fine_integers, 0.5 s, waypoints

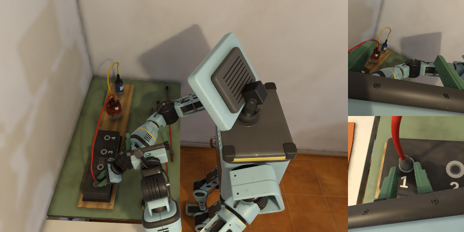R 620 92 109, 65 19 -74, 30 -95 2, 28. L 406 100 535, 21 -97 -7, -96 -22 19, 110. Base. Camera 359 615 1266, -5 -63 -77, -100 -2 9
61969,9241,10918,-28098,-4385,-10937,2844,40588,10032,53482,14952,-9805,11874,11000,0,0,0

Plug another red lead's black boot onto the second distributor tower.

54964,10898,12090,-26376,-337,-9444,2844,40572,9990,53427,14958,-9800,11864,11000,-3,-2,0
